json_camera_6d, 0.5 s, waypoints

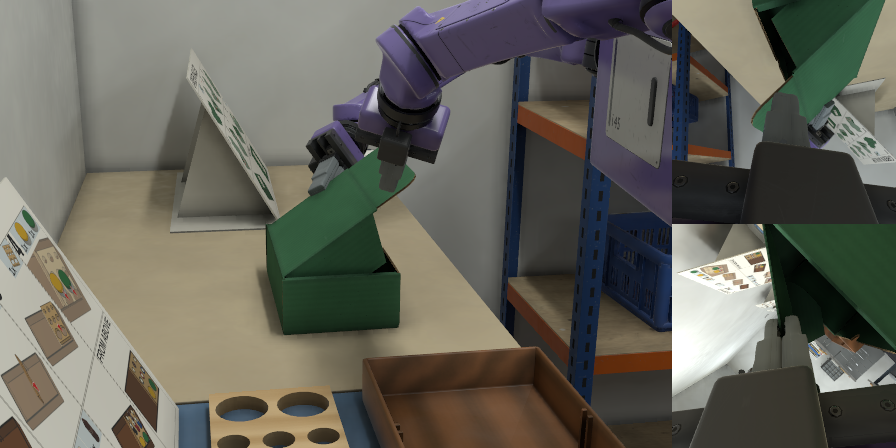R -21 -49 1358, -27 57 -78, 56 75 35, 5. L 66 -57 1127, -10 57 81, -95 -30 10, 0. Base. Camera 484, 0 -96 -30
{"right": {"position": [-0.021, -0.049, 1.358], "rotation": [-0.782, 0.345, 0.519, 0.563, 0.747, 0.353], "gripper": 0.005}, "left": {"position": [0.066, -0.057, 1.127], "rotation": [-0.296, 0.764, -0.574, -0.950, -0.295, 0.097], "gripper": 0.000}, "base": [0.000, 0.000, 0.000]}

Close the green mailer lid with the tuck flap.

{"right": {"position": [-0.022, -0.049, 1.360], "rotation": [-0.782, 0.350, 0.517, 0.565, 0.749, 0.348], "gripper": 0.000}, "left": {"position": [0.048, -0.116, 1.271], "rotation": [-0.891, -0.036, -0.453, -0.360, -0.552, 0.752], "gripper": 0.000}, "base": [0.000, 0.000, 0.000]}
